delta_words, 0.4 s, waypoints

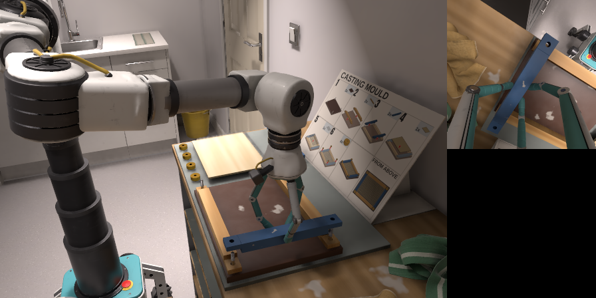R 93 515 604, 0 100 0, -27 0 96, 33, tips 0 -27 199, 17 12 199, -18 11 199. Base. Camera 1459, -3 47 88, 100 6 0

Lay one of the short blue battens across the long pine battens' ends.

R left 1 down 12 tipaway 1 ccw 1 close 15t500509498i499493499m500494499 B500500500
